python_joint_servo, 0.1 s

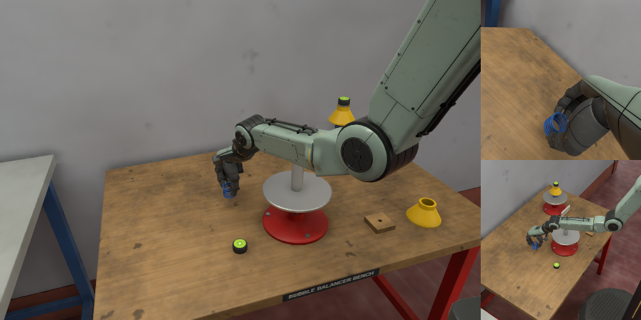R joints -26 15 65 -9 -44 15, 614 260 75, 0 0 -100, 96 27 0, 36, tips 20 28 148, 30 83 150, 8 83 150, -13 49 72. Torso joints 830. Base. Camera -241 351 669, 85 -13 -51, -17 -98 -4
arm.servo_j([-0.457, 0.254, 1.142, -0.157, -0.760, 0.260])
arm.gripper.move(0.036)
arm.move_thumb(0.020, 0.028, 0.148)
arm.move_index(0.030, 0.083, 0.150)
arm.move_middle(0.008, 0.083, 0.150)
arm.move_ring(-0.013, 0.049, 0.072)
torso.move(0.830)
base.move(0.000, 0.000, 0.000)

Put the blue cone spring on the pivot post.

arm.servo_j([-0.448, 0.206, 1.339, -0.140, -0.918, 0.229])
arm.gripper.move(0.021)
arm.move_thumb(0.021, 0.039, 0.146)
arm.move_index(0.030, 0.076, 0.149)
arm.move_middle(0.008, 0.076, 0.148)
arm.move_ring(-0.013, 0.050, 0.069)
